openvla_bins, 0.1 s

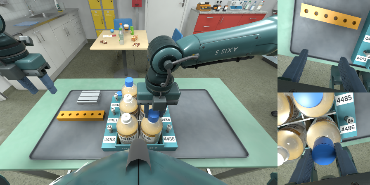R 51 71 369, 0 71 71, 100 -1 1, 39. L -327 -9 370, 0 71 71, 100 -1 1, 56. Base. Head 0 45. Camera 530, 0 -71 -71

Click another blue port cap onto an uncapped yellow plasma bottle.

128 130 130 128 128 128 68 128 128 128 128 128 128 129 128 128 128 128 128
